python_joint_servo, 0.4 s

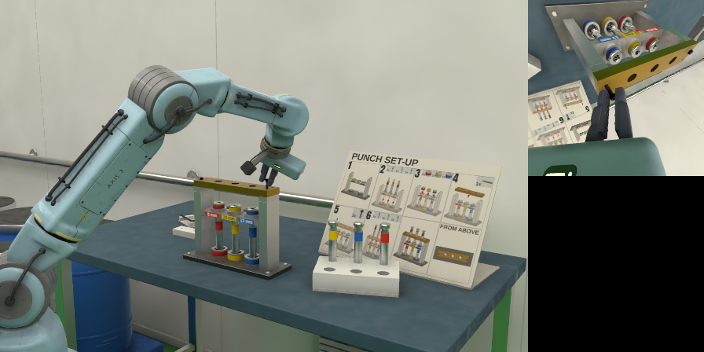R joints 43 35 38 76 -7 75 -52, 641 -106 240, 29 50 -81, -28 86 42, 9. Torso joints 376. Base. Camera -463 -901 497, 80 58 -18, 59 -81 0
arm.servo_j([0.753, 0.612, 0.659, 1.334, -0.114, 1.311, -0.899])
arm.gripper.move(0.009)
torso.move(0.376)
base.move(0.000, 0.000, 0.000)

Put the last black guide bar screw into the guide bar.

arm.servo_j([0.754, 0.615, 0.658, 1.341, -0.112, 1.302, -0.900])
arm.gripper.move(0.000)
